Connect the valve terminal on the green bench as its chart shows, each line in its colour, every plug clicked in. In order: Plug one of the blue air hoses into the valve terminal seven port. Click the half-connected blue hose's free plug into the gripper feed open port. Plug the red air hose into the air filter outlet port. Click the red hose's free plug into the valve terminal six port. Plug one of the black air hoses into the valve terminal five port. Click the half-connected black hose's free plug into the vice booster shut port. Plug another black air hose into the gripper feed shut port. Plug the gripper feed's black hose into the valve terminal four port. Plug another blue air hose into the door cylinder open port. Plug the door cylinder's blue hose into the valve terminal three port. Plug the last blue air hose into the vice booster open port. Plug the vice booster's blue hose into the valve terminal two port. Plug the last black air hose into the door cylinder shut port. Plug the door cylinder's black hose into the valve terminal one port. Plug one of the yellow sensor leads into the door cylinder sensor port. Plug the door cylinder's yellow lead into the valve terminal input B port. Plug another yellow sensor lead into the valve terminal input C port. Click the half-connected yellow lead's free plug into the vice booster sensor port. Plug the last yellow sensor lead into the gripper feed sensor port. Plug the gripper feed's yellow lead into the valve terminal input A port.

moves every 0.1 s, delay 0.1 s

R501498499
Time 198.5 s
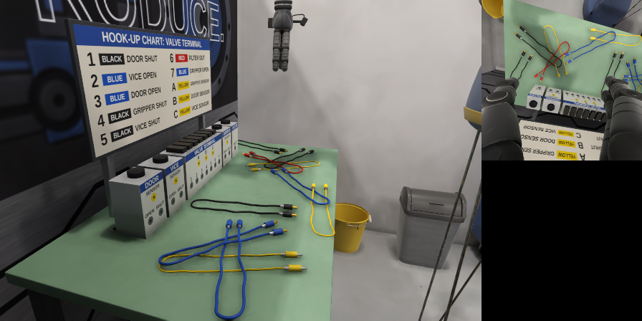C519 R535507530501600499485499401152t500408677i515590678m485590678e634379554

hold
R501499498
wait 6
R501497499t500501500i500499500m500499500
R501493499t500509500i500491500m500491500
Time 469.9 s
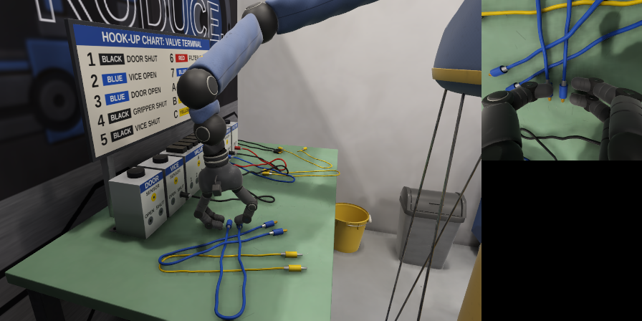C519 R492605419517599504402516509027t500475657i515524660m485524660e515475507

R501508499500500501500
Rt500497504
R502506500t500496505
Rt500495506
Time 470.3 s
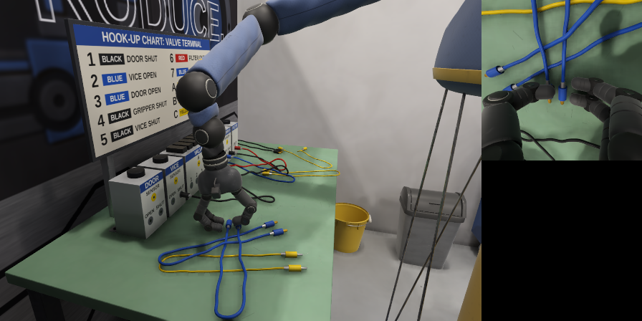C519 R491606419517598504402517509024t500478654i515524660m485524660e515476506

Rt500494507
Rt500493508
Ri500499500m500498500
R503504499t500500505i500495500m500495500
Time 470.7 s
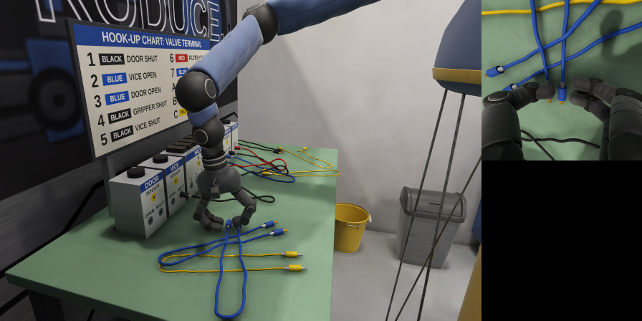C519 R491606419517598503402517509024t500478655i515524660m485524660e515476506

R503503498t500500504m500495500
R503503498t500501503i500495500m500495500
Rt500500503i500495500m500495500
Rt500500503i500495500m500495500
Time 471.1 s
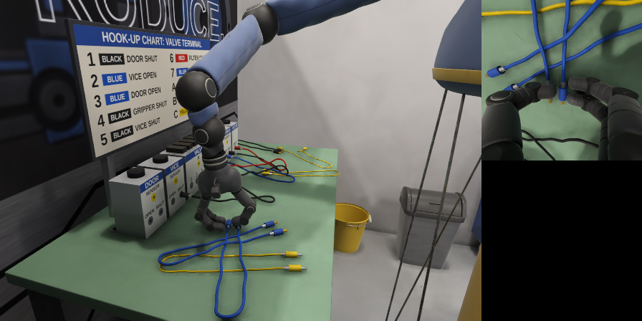C519 R491606419517598504402517509016t500481655i515519660m485519660e515476506

Rt500500503i500495500m500495500
Rt500500503i500495500m500495500
Rt500501503i500495500m500495500
Rt500496503i500495500m500499499
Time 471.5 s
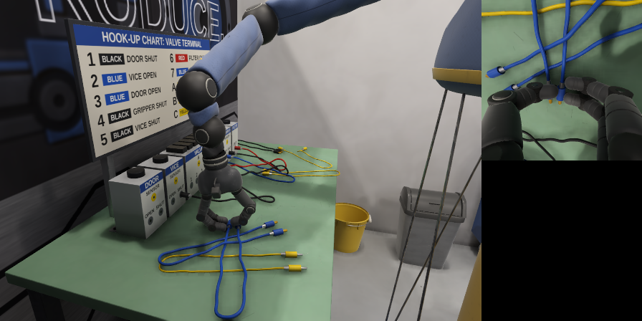C519 R491606419517599504402516509008t500483656i515513660m485514661e515476506

Ri500495500
Rt500498502i500499499m500497498
Rt500507498i500494496m500491496
Rt500515494i500488492m500485492
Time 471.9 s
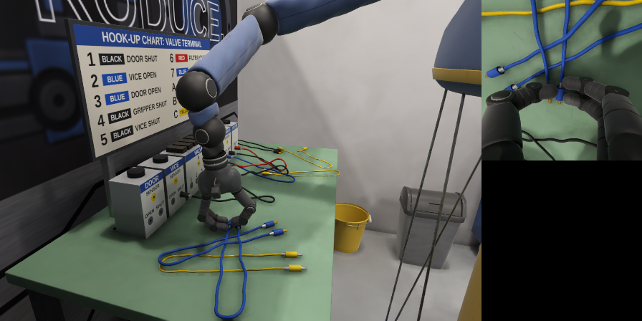C519 R491606419517599504402516509007t500482655i515510660m485513660e515476506

Rt500519490i500484489m500481489
Rt500519491i500483489
Ri500482488m500479488
R502498500
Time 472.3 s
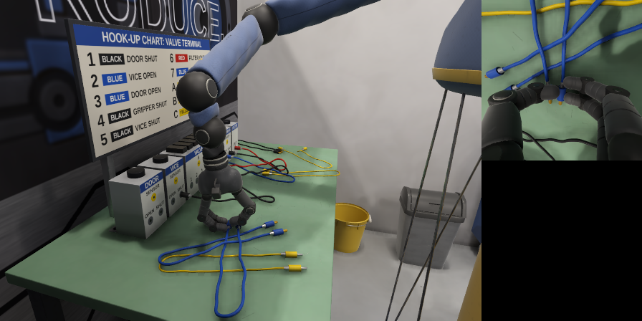C519 R491606419516599504402516510005t500485654i515512661m485515662e515476506

R503494499i500480487m500478486
R502484499t500510497i500486492m500486492e498490503
R501472499t500510497i500487494m500488494e497483506
R500469499m500488494e498484506
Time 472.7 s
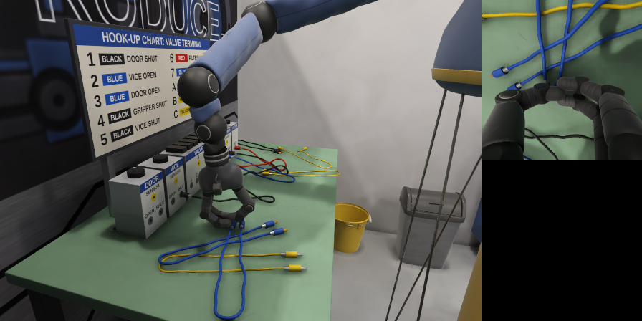C519 R492604419516599504402515509000t500494651i515503656m485503656e515474507

R501482499t500512495i500487492m500487492e499492503
R501494499m500487492
Rt500513494
Rt500512494i500488492m500488492
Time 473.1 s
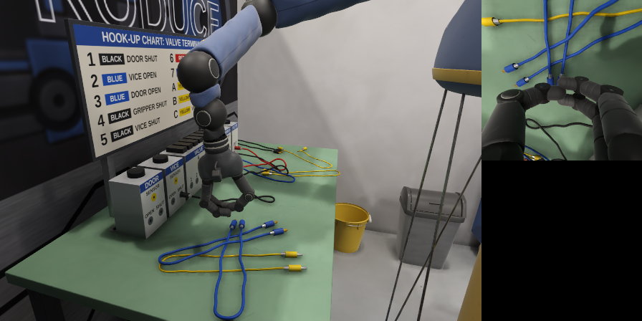C519 R492596419516599504402515510000t500495653i515503658m485503658e514470508

Rt500508495i500491493m500491493
Rt500497500i500502497m500502497
Rt500484504i500516501m500516501
Rt500477506i500522502m500518502
Rm500519503
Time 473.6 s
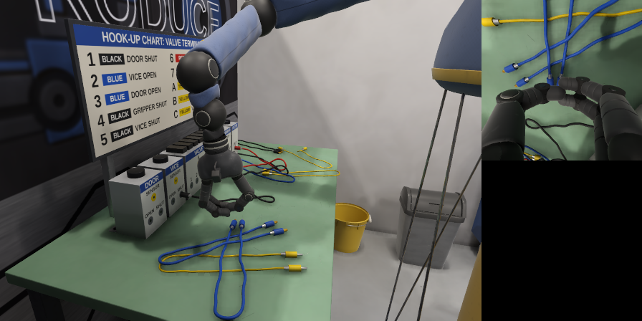C519 R491596419516599504402515510000t500493652i515506657m485506657e514469508

Rt500490503m500511502
hold
Ri500501500
hold
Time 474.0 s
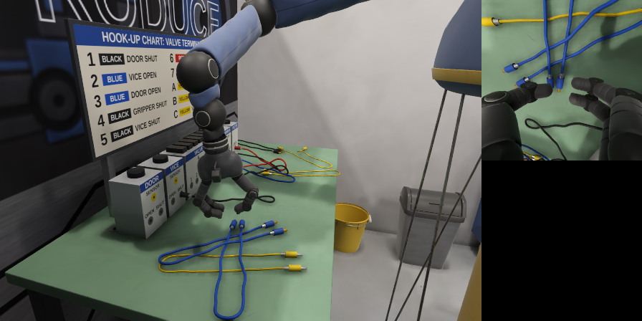C519 R491596419516599504402515510028t500473658i515525660m485524660e514469508

Rt500501500i500499500m500499500
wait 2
R501490501498496500500
R501482502496492500500
R501479502496492500500
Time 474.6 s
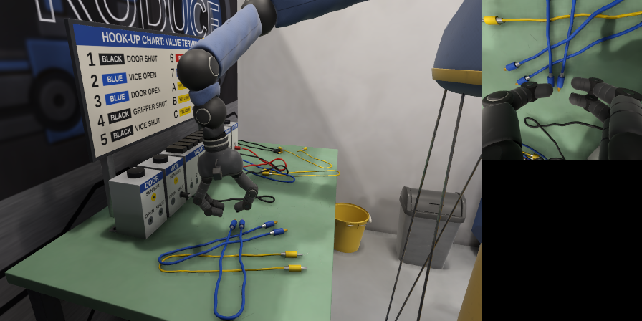C519 R491595419516599503401516507027t500474659i515524660m485524660e514469509

R501482501497494500500e499483508
R501488500e497486501
Re498493499
hold
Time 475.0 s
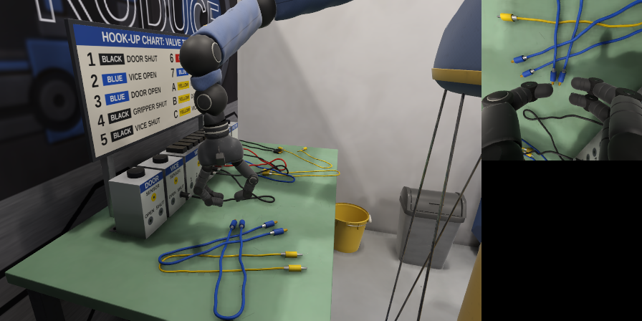C519 R492588420515599500401515498027t500474659i515524660m485524660e514462513

hold
hold
hold
R502499499
hold
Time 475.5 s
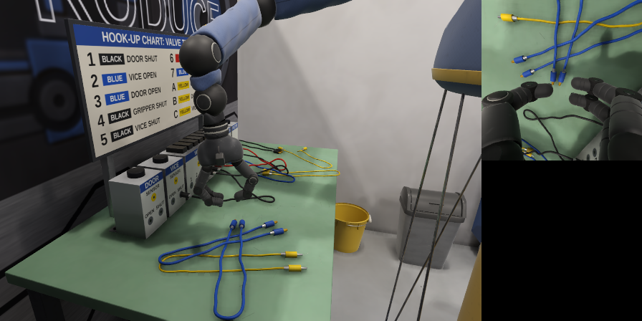C519 R491588420516599500401516498027t500474659i515524660m485524660e514462513

R502499499
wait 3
R502504502501495502500
R502510505502490504500
R503513506502488505500
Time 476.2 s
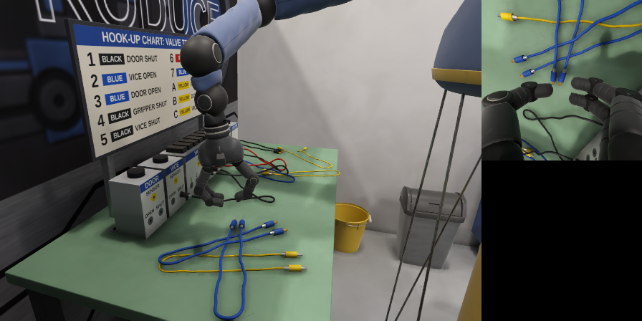C519 R492589421515599501401515495027t500474659i515524660m485524660e514462513

R503513506501487505500
R503513506501487505500
R503513507501488505500
R503512506501488505500
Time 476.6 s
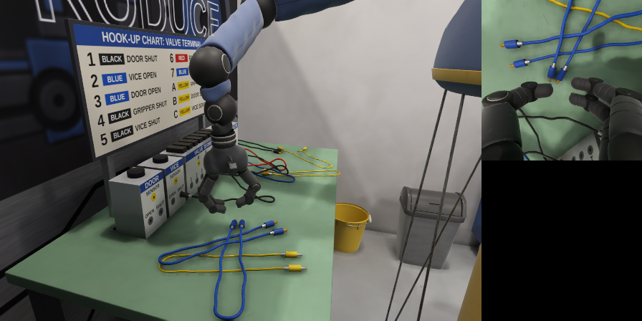C519 R492594423508600504403509479027t500474659i515524660m485524660e514464513

R503513507501487505500
R503513506500488505500e502502504
R502513506500489504500
R502513503500493503500
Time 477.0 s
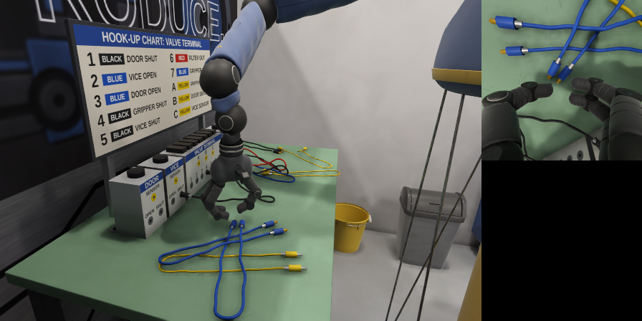C519 R493600427501600506408503462027t500474659i515524660m485524660e515465514

R501513500
R499509495
R495505491500501500500
R491501490500504500500
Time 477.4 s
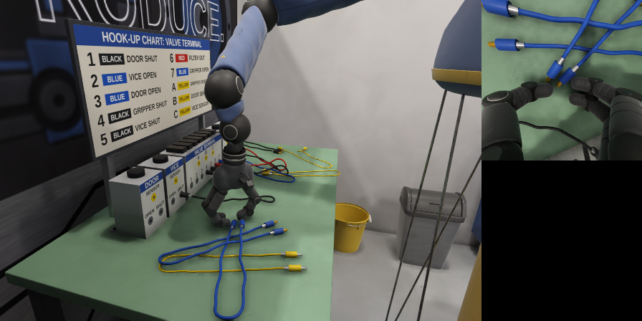C519 R493606428497600506411500454027t500474659i515524660m485524660e516468514

R488499491500507500500
R486498493500509500500
R486498494500510501500
R487499494500508501500
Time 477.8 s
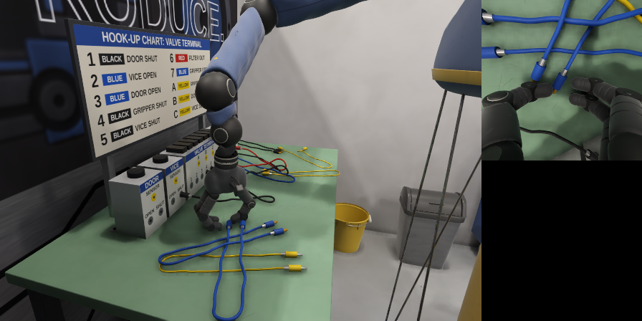C519 R488607424498600506407501462027t500474659i515524660m485524660e514469510

R489499494500505500500
R494498496
hold
hold
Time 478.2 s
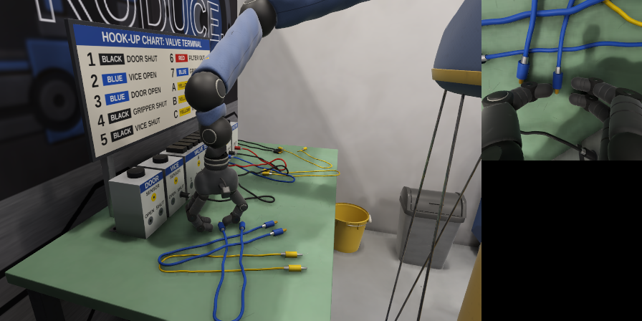C519 R483607422499600506405501470027t500474659i515524660m485524660e514470507

hold
R501499499
hold
hold
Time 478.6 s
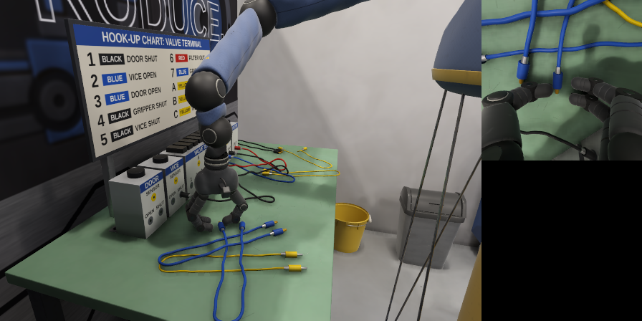C519 R483607422498600506405500470027t500474659i515524660m485524660e514470507

R502499496500498501500e498498495
R504499492500495501500
R505498488500493500500
R506498488500492500500
